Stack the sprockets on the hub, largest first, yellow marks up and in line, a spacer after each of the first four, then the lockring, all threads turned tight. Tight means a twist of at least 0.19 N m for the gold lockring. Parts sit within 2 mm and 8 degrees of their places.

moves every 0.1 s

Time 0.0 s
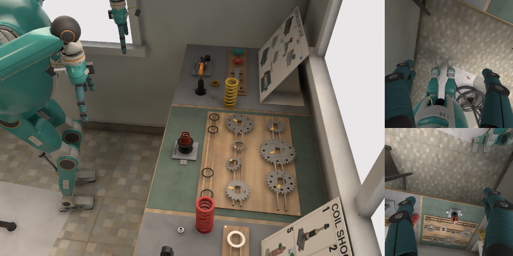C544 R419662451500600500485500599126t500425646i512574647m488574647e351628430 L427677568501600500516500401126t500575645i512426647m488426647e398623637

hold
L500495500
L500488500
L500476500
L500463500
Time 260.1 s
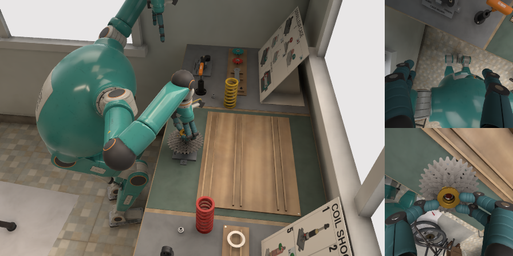C544 R490715468499600500561500421029t500475629i512525631m488517630e448678412 L463675586501600500523500403126t500575645i512426647m488426647e449649652

R506500505501447500500t500518491i500482492
R507499507501446500500e510503501
R506498509501446500500
R505498510500446499500
R503498511500446500500
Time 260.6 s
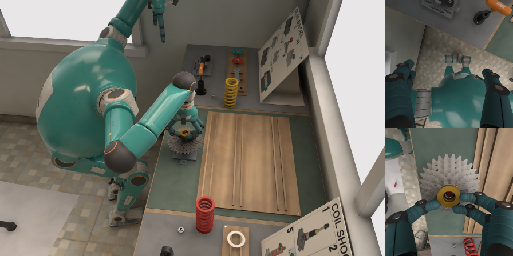C544 R492715466500600500600500503026t500477629i512526631m488514629e448679412 L464675585501600501523500403126t500575645i512426647m488426647e449649652

R501498511500445500500
R499498511501449500500
R497498511501467500500
R495498510500486500500
hold
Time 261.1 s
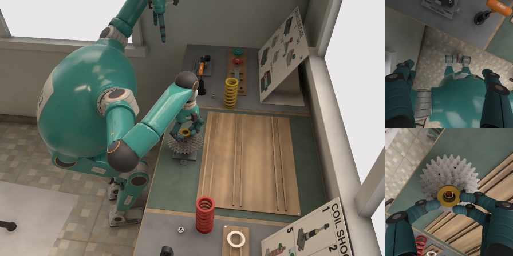C544 R494715466500600500577500563026t500476630i512525631m488514629e450679412 L464675586501600501523500403126t500575645i512426647m488426647e449649652

hold
Rt500513493i500486494m500495496
Rt500505498i500495499m500498499
Rt500499500i500501500m500501500
Rt500498500i500502500m500502500
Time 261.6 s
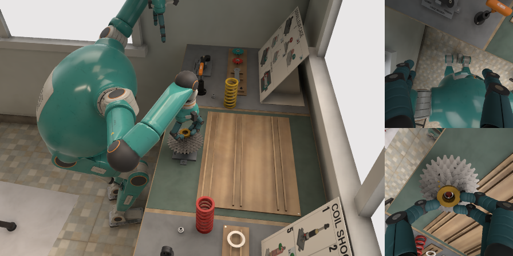C544 R494715467500600500577500564029t500475630i512526631m488516630e450679412 L464675586501600500523500403126t500575645i512426647m488426647e449649652

Rt500497500i500503500m500503500
Rt500496500i500504500m500502499
Rt500492500i500508504m500511499
Rt500492500i500504501m500513499
Rt500496500i500501499m500513500
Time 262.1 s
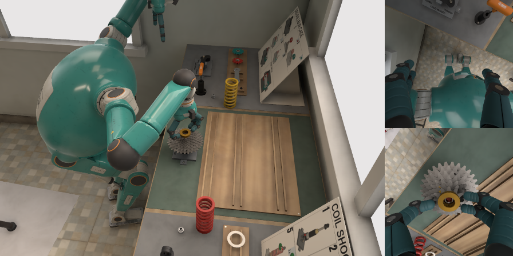C544 R492714469500600500576500565049t500466630i512533633m488531630e450679412 L464675586501600500523500403126t500575645i512426647m488426647e449649652

Rt500500499m500504500
Rt500502500
Rm500498500
Rt500501500
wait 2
R500500500500524500500t500500501i500499500m500499500e502502500
R500501500500547500500t500503500i500497499m500496500
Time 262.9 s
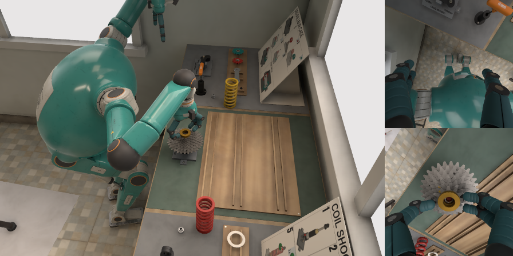C544 R492714469500600500578500562048t500467629i512532631m488532630e450679412 L464675586501600500523500403126t500575645i512426647m488426647e449649652

R500501500500556500500t500501500i500499499m500499500
R500500500500557500500t500504499i500497499m500496500
R500499500499557499500t500499500i500500501m500500501
R500500500499557499500t500499500i500501501e500500500
R500501500500557500500i500501500
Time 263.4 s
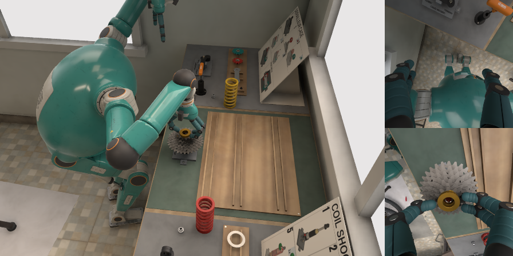C544 R492714469500600500589500454044t500469630i512530631m488529631e450678412 L464675586501600500523500403126t500575645i512426647m488426647e449649652

R500500500500556500500m500501500
R500500500500557500500
R500500500500557499500e499499501
R500500500499557499500
R500500500500556500500
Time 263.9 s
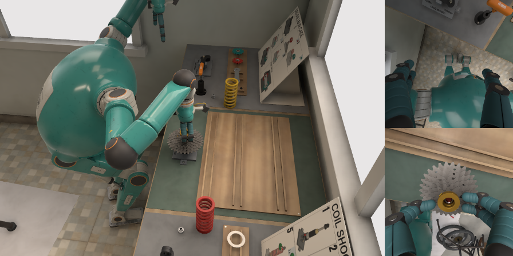C544 R492714469500600500503500400045t500468630i512530630m488530631e449677412 L464675586501600500523500403126t500575645i512426647m488426647e449649652

R499500500500556500500
R499500500500557500500
R500500500500557500500e500499501
R501500500499557500500
R500501500499556500500
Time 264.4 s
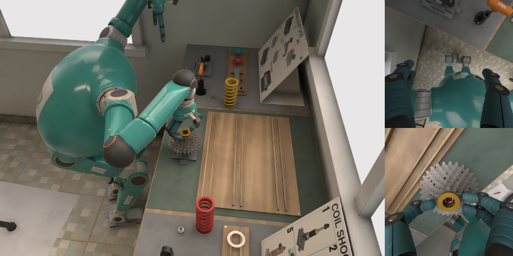C544 R492714469500600500415500448045t500468630i512530630m488530631e448676413 L464675586501600500523500403126t500575645i512426647m488426647e449649652

R500501500500556500500
R500500500500557499500e497498500
R500500500499557499500
R500500500499557500500
R500500500500557500500
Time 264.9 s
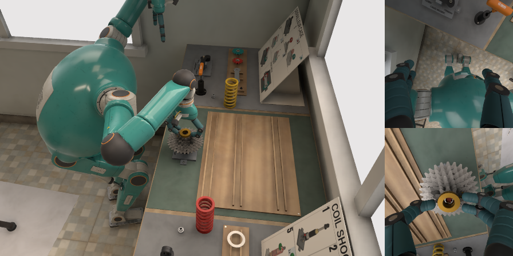C544 R492715469500600499413501549045t500468630i512530630m488530631e446674413 L464675586501600500523500403126t500575645i512426647m488426647e449649652

R500500500500557500500e498498500
R500500500500557500500
R500500500500557500500
R500500500500553500500
R500500500500533500500e499499500
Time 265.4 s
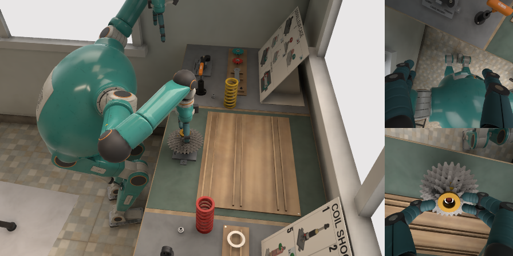C544 R492715469500600500498500600045t500468630i512530630m488530631e445671414 L464675586501600500523500403126t500575645i512426647m488426647e449649652

R500500500
hold
R500500500500500500500
hold
Rt500506500i500496500m500496500
Ri500495500m500495500
Ri500495500m500495500
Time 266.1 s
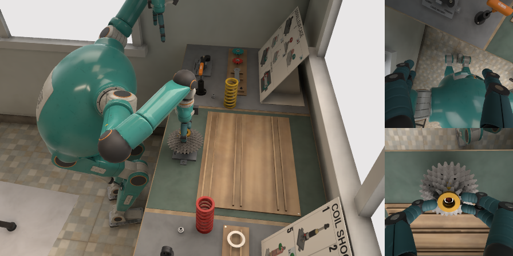C544 R492715469500600500508500600041t500471630i512529630m488529631e445672414 L464675586501600500523500403126t500575645i512426647m488426647e449649652

Rt500499500i500495500m500500499
Ri500495500
Ri500495500
Rt500504498i500498499m500496499
Rt500511495i500492496m500490497
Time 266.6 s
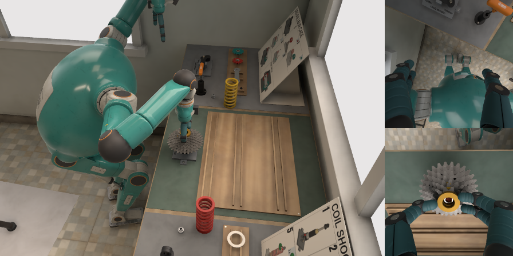C544 R492715469500600500508500600035t500473629i512523631m488527630e445672414 L464675586501600500523500403126t500575645i512426647m488426647e449649652

Rt500517492i500487493m500485494
Rt500515494m500489496
R500500500500498500500t500514495i500486494
R500500500500487500500
R500500500500476500500t500514494i500485494m500489496
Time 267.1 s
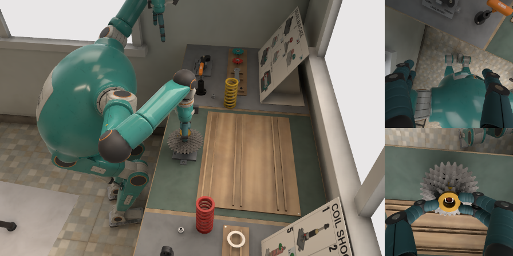C544 R492714469500600500495500600032t500475629i512524631m488524630e445672414 L464675586501600500523500403126t500575645i512426647m488426647e449649652

R500501501500471500500
R500501501500472500500t500513494
R500501500501482500500t500515493i500485493
Rt500517492i500483492m500487495
Rt500518490i500482490m500486493
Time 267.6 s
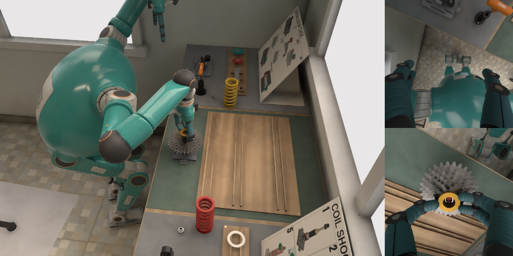C544 R492714469500600500464500593032t500475629i512524631m488524630e445672413 L464675586501600500523500403126t500575645i512426647m488426647e449649652

Rt500519490i500481490m500485493
R500501500500496500500t500518491i500482491
R500501500500477500500t500516492i500483492m500487494
R500501500500456501500t500515493i500484492m500488495e504506498
R500501500500446501500t500514494i500485493m500489495
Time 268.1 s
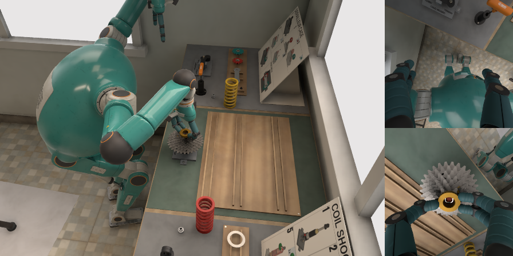C544 R492714469500600500435501576032t500475629i512524631m488524630e446673413 L464675586501600500523500403126t500575645i512426647m488426647e449649652

R500500500501444500500t500513494
R500500500501444500500i500486493m500490495
R500500500500444501500t500512495e505505499
R500500500500444501500m500490496
R500500500500444500500t500508497i500489495m500493497
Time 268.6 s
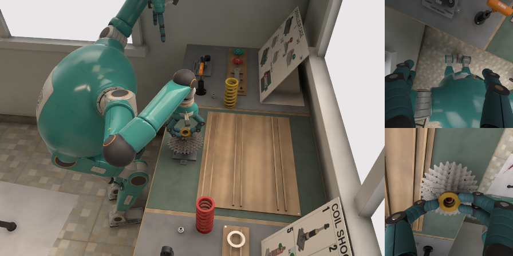C544 R492714469500600500404500473032t500475629i512524631m488524630e448675413 L464675586501600500523500403126t500575645i512426647m488426647e449649652

R500500500500444500500t500509497
R500500500500444501500t500510496i500488494m500492496e503505498
R500500500500444501500t500512495i500487494m500491496
R500500500500444501500t500510496i500488494m500492496
R500500500500444501500t500508497i500490495m500493497
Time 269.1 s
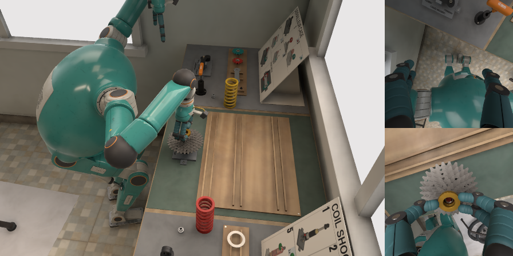C544 R492714469500600500475500403032t500475629i512524631m488524630e449677413 L464675586501600500523500403126t500575645i512426647m488426647e449649652

R500499500501444500500t500509496i500489494m500492496e502505499
R500499500501444500500t500511496i500488494m500491496
R500499500500444500500t500511495i500487494
R500499500500444500500
R500499500500444500500
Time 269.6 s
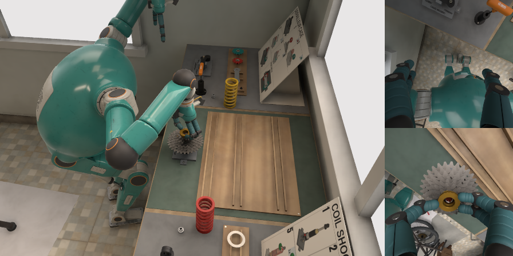C544 R492714469500600501571500429032t500474629i512523631m488524630e449678412 L464675586501600500523500403126t500575645i512426647m488426647e449649652

R500499500500444500500
R500499500500444500500e504504500
R500499500500444501500
R500499500500444500500
R500499500500444500500
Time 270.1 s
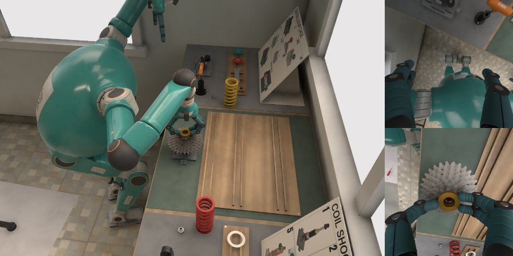C544 R492714469500600500599500515032t500474630i512523631m488523630e450679412 L464675586501600500523500403126t500575645i512426647m488426647e449649652

R500499500500448500500
R500499500500467500500
hold
R500499500500498500500
hold
Rt500509497i500490496m500493497
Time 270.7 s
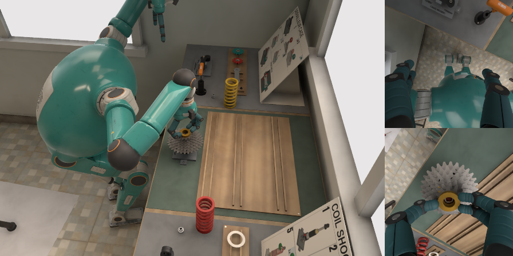C544 R492714469500600500579500561032t500474630i512523631m488523630e450679412 L464675586501600500523500403126t500575645i512426647m488426647e449649652

R500499500500501500500t500503499i500497499m500498499
R500499500500502500500t500499500i500501500m500501500
R500499500500503500500t500498500i500502500m500502500
R500500500500507500500t500496500i500504500m500504500
R500501500500525500500t500495500i500505500m500505500e501502500
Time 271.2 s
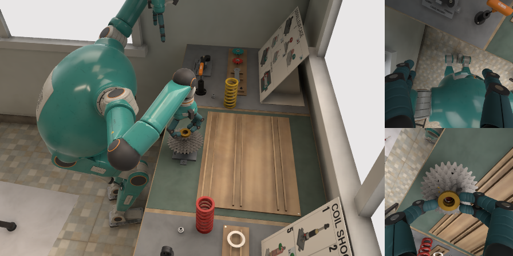C544 R492714469500600500585500552037t500472630i512526631m488526630e450679412 L464675586501600500523500403126t500575645i512426647m488426647e449649652

R500500500500544500500i500505500
R500500500500553500500t500498500
R500501500500556500500
R500501500499556499500i500500499
R500500500499556499500t500501500e500501499
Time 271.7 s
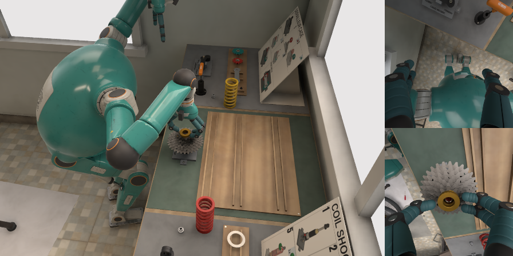C544 R492714469500600500590500457044t500469630i512530631m488529630e450678412 L464675586501600500523500403126t500575645i512426647m488426647e449649652

R500500500500556500500
R500500500500556500500m500500501
R500500500500556500500
R500500500500555499500
R500500500499555499500
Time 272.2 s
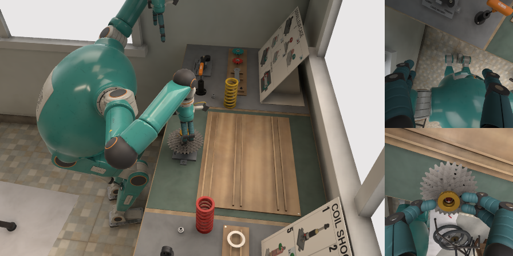C544 R492714469500600500509500400043t500470630i512529630m488529631e449677412 L464675586501600500523500403126t500575645i512426647m488426647e449649652

R500500500499556500500e500500499
R500501500500556500500
R500500500500556499500
R500500500500556500500
R500500500500556500500e499498501
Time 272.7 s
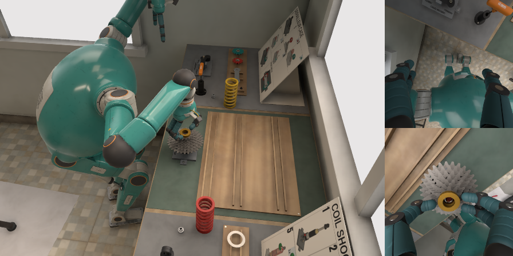C544 R492714469500600500425500434043t500470630i512529630m488529631e448676413 L464675586501600500523500403126t500575645i512426647m488426647e449649652

R500501500499556500500
R500501500499556500500
R500500500500556500500
R500500500500556499500e497498500
R500500500500556499500
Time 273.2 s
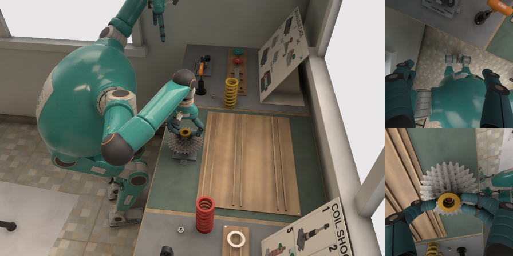C544 R492714469500600500405500531043t500470630i512529630m488529631e447674413 L464675586501600500523500403126t500575645i512426647m488426647e449649652

R500500500500556500500
R500500500500556500500e499497501
R500500500500556500500
R500501500500555500500
R500501500500552500500
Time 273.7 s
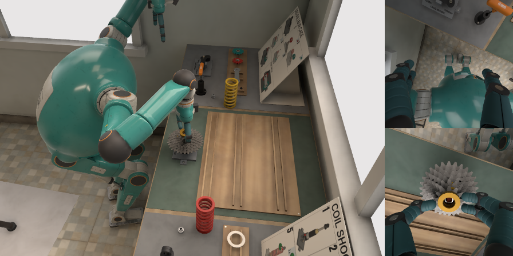C544 R492714469500600500479500598043t500470630i512529630m488529631e445672413 L464675586501600500523500403126t500575645i512426647m488426647e449649652

R500500500500533500500
R500500500500512500500
R500500500
hold
Rt500505500i500496500m500495500
R500500500500499500500i500495500
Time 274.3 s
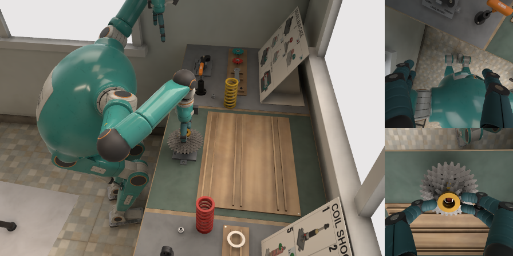C544 R492714469500600500508500600039t500472630i512528630m488528631e444671414 L464675586501600500523500403126t500575645i512426647m488426647e449649652

R500500500500498500500t500505500m500500499
R500500500500497500500t500498500i500495500m500500499e503504499
R500500500500493500500i500495500
R500500500500475500500t500501499i500499500m500498499
R500500500500456501500t500507497i500497498m500494498
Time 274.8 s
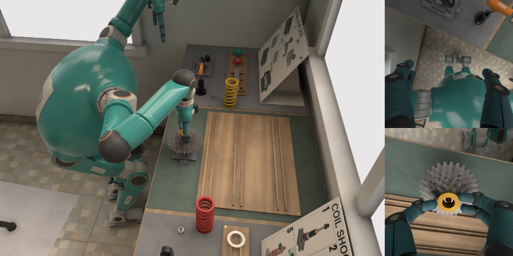C544 R492714469500600500490500599037t500471630i512523631m488528630e445672413 L464675586501600500523500403126t500575645i512426647m488426647e449649652

R500500500500446500500t500509497i500495498m500493498
R500500500500444500500t500508497i500494497m500494498e504506499
R500500500500444500500t500508497i500492497m500495498
R500500500500444501500t500509496i500491496m500494498
R500500501500445501500t500510496i500490496m500493498
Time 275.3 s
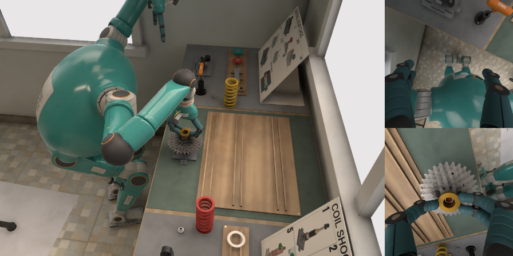C544 R492714469500600500410500543032t500475629i512524630m488524629e447674413 L464675586501600500523500403126t500575645i512426647m488426647e449649652

R500500501501444500500m500493497e504505499
R500500501501444500500t500512495i500487495m500490496
R500500500500444500500
R500500500500444500500
R500500500500444500500
